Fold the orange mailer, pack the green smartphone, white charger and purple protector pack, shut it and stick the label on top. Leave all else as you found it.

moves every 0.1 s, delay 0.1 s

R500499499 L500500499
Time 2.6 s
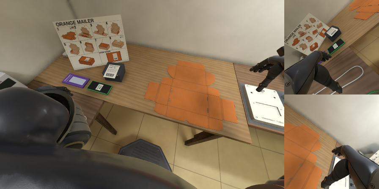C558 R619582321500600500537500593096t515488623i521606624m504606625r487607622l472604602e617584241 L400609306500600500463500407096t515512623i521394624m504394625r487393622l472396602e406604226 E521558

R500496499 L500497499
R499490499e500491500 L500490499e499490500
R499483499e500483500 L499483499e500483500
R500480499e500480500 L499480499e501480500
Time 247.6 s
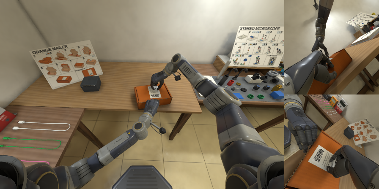C549 R523628374499600505400500494006t515531624i515562625m507544575r490540566l479539560e579581306 L522638349530571564470571436007t515469624i515438625m507456574r490460566l479460559e432632258 E500548

R506504470i500501500
R505504471
R503503477
R502503488
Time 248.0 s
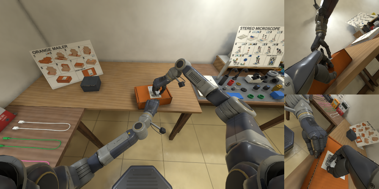C548 R524628363499600505400500494006t515532624i515562625m507544575r490540566l479539560e588586299 L522638349530571564470571436007t515469624i515438625m507456574r490460566l479460559e432632258 E500548

hold
Ri500501500
Rt501498500i500502500 Lt500502500i500498500
R508493500500501500500t501488500i500512500 L494494491499500501500t500510500i500488500
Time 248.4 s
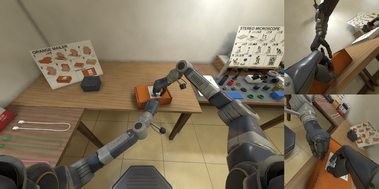C548 R525628362499600504400500494006t515532624i515562625m507544575r490540566l479539560e588586299 L522638349530571564470571436007t515469624i515438625m507456574r490460566l479460559e432632258 E500548

R520477503501503500500t501480500i500520500 L484484479497501503500t500515500i500480500e495503477
R533469506502505502500t500485500i500515500 L474473478495502504500i500486500e485500484
R542474508503507503500t500494500i500506500e520489489 L466468485493503506500i500495500e469491508
R548480510504508503500i500499500e520491487 L462470489491504507500e455482528
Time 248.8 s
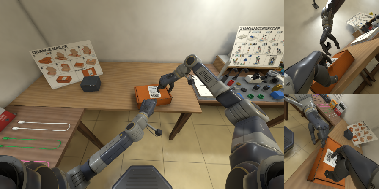C548 R541617366497600508400497503032t515515624i515579625m506544575r490540566l479539560e595582296 L509627342527578557463563432030t515483624i515421625m507456574r490460566l479460559e425632254 E500548

R549482512504508503500t500501500e517492488 L461472490491505508500e452475534
R548481512504509503500 L460471490491505508500
R548481510504509502500 L460470490491505508500
R536486507503506501500 L471477492493504507500
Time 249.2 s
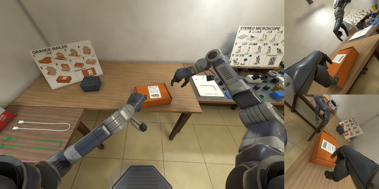C549 R560610370494599514401492514031t515516624i515578625m506544575r490540566l479539560e602579290 L494616338522586546453551428030t515484624i515422625m507456574r490460566l479460559e406620266 E500548

R515493503 L488489496
R502499500 L497498499
R499500499500500500500
hold
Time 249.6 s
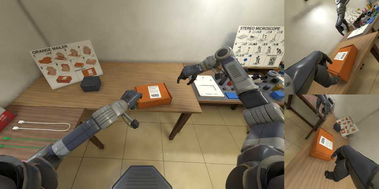C549 R564609371494599515402491516031t515516624i515578625m506544575r490540566l479539560e602578290 L491614337520588544450547427030t515484624i515422625m507456574r490460566l479460559e402617268 E500548

hold
L500499499
hold
hold
hold
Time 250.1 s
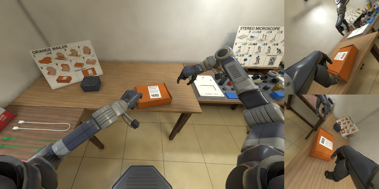C549 R564609371494599515402491516031t515516624i515578625m506544575r490540566l479539560e602578289 L491614337520588544450547427030t515484624i515422625m507456574r490460566l479460559e402616269 E500548

hold
hold
hold
hold
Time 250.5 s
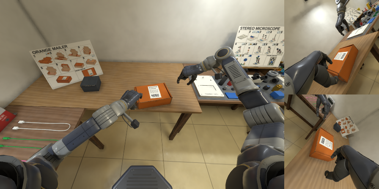C549 R564609371494599515402491516031t515516624i515578625m506544575r490540566l479539560e602578290 L491614337520588544450547427030t515484624i515422625m507456574r490460566l479460559e402616269 E500548

hold
